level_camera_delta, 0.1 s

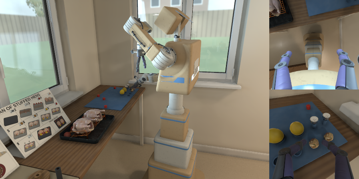R -40 607 1857, -56 64 52, 68 0 73, 43, tips 0 -30 146, 0 30 147. L 44 285 1359, 0 100 0, 44 0 90, 126, tips 0 75 146, 0 -74 147. Base. Camera 659, -1 32 95, 100 3 0

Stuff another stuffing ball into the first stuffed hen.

R500516500500500500499t500500500i500500500 L500500500 B500500500
